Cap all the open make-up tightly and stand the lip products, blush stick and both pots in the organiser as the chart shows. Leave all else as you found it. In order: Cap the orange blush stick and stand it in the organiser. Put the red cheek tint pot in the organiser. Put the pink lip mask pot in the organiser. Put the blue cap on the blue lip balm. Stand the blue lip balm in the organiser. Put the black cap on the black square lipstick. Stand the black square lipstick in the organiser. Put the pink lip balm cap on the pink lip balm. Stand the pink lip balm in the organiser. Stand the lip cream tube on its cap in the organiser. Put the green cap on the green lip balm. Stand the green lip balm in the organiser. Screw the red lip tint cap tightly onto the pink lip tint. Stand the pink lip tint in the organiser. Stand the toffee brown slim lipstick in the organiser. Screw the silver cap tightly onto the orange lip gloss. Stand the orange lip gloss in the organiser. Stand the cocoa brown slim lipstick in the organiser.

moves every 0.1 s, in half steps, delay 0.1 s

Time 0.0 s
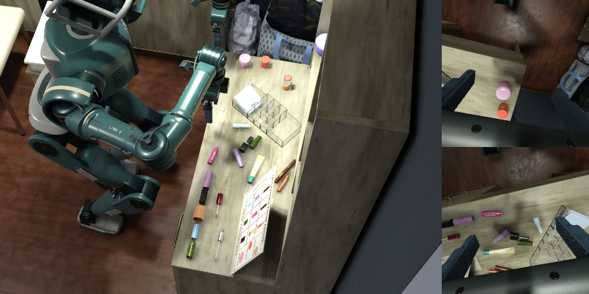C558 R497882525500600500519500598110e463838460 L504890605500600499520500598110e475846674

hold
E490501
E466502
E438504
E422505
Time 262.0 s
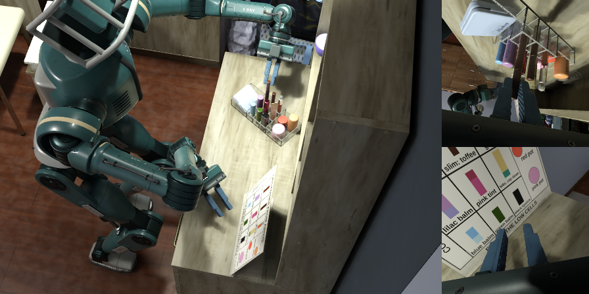C558 R507910451556549433423500436024e480835431 L542896554479564426596500473011e483874619

L498538500
L500530500
L500520500
L500510500
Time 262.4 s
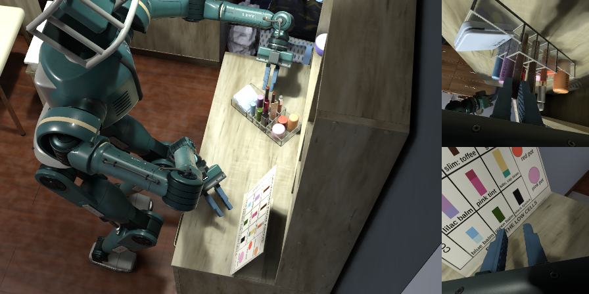C558 R507910451556549433423500436024e480835431 L542902554479564426596499473011e482876618

hold
hold
L500504500502500500513
hold
hold
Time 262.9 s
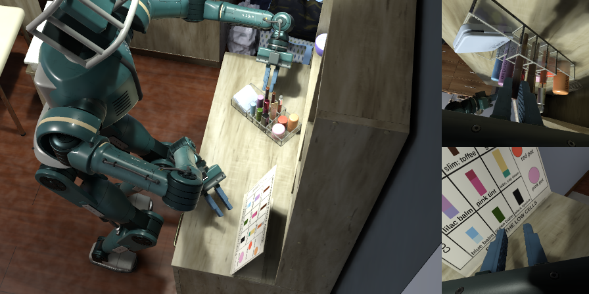C558 R507910451556549433423500436024e480835431 L542903554480564426596499473013e482876618

hold
hold
hold
R488464502 L494454501
R473428505500500500526 L486408503500500500526
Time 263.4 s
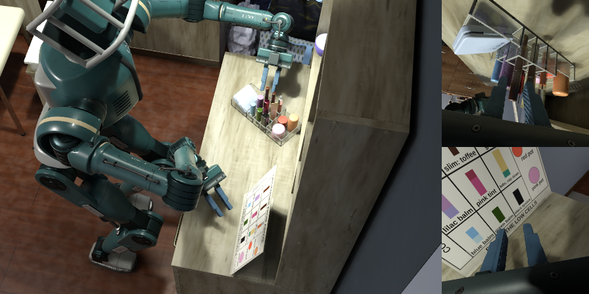C558 R507910451556549433423500436024e480833430 L542902554479564426596500473024e482875619

R455416509 L461388508
R449428512 L443400511e477478541
R465456507 L457438510
L484478503498500502500
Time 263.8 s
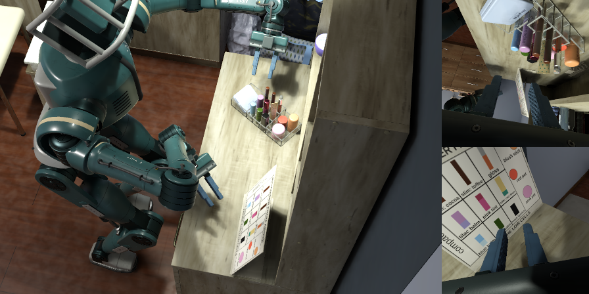C558 R498893453557549434424500435026e478826427 L533880556480565426596499473049e479870626

hold
hold
hold
hold
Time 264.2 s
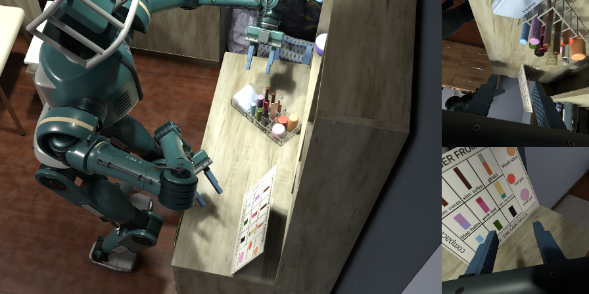C558 R497893453556549433423500436050e478826427 L532879556479564426596500473050e479870626

hold
hold
hold
hold
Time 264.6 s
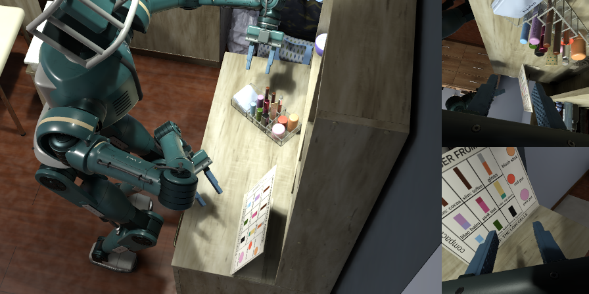C558 R497893453556549433423500436050e478826427 L532879556479564426596500473050e479870626

hold
hold
hold
hold
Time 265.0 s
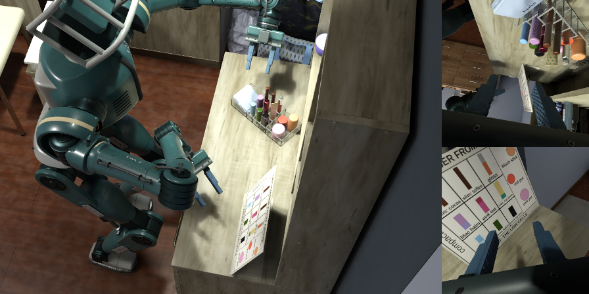C558 R497893453556549433423500436050e478826427 L532879556479564426596500473050e479870626

done
